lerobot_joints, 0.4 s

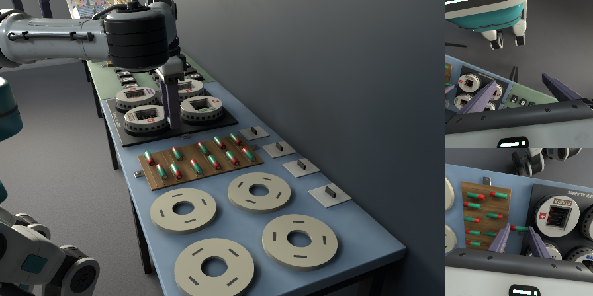R joints 105 77 -107 119 -89 86 -106, 376 -356 59, 0 -1 -100, 53 85 0, 49. L joints 125 30 -86 109 -54 100 -97, 327 89 285, 0 0 -100, 0 100 0, 128. Torso joints 303. Base. Camera -248 -979 483, 69 52 -51, 59 -81 -2
{"right_j1.pos": 104.9, "right_j2.pos": 76.6, "right_j3.pos": -107.0, "right_j4.pos": 118.9, "right_j5.pos": -88.6, "right_j6.pos": 86.3, "right_j7.pos": -106.4, "right_grip.pos": 38, "left_j1.pos": 125.4, "left_j2.pos": 30.0, "left_j3.pos": -86.0, "left_j4.pos": 108.9, "left_j5.pos": -53.6, "left_j6.pos": 99.5, "left_j7.pos": -96.9, "left_grip.pos": 100, "t1.pos": 303.3, "forward.pos": 0.0, "left.pos": 0.0, "turn_left.pos": 0.0}

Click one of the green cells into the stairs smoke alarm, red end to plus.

{"right_j1.pos": 105.0, "right_j2.pos": 61.9, "right_j3.pos": -106.9, "right_j4.pos": 119.7, "right_j5.pos": -85.9, "right_j6.pos": 83.3, "right_j7.pos": -91.6, "right_grip.pos": 31, "left_j1.pos": 125.3, "left_j2.pos": 30.1, "left_j3.pos": -86.0, "left_j4.pos": 109.0, "left_j5.pos": -53.6, "left_j6.pos": 99.4, "left_j7.pos": -96.8, "left_grip.pos": 100, "t1.pos": 304.1, "forward.pos": -0.1, "left.pos": -0.1, "turn_left.pos": 0.0}
